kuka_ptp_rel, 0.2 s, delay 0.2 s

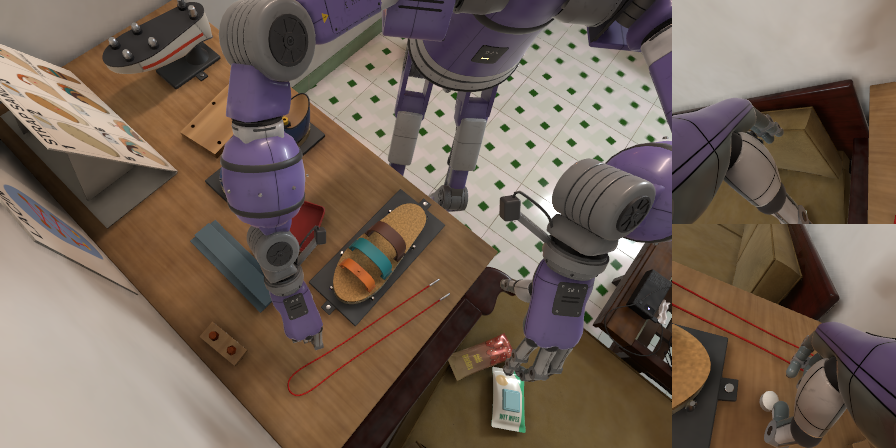R joints -47 138 20 79 17 10 97, 584 -320 31, 0 -1 -100, 89 46 0, 18, tips 17 24 106, 17 70 108, 6 43 74, -10 40 66. L joints 110 14 -71 86 -132 93 -116, 598 -26 260, 0 0 -100, -100 0 0, 96, tips 15 12 123, 21 -106 124, 4 -106 125, -13 -107 122. Torso joints 431. Base. Camera 701 -291 814, -39 1 -92, -8 100 5

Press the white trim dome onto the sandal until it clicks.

R: PTP_REL {A1 -3.20, A2 0.00, A3 2.28, A4 -1.91, A5 0.14, A6 -0.19, A7 -1.15}
L: PTP_REL {A1 -0.02, A2 0.09, A3 0.02, A4 0.08, A5 0.02, A6 -0.01, A7 -0.01}
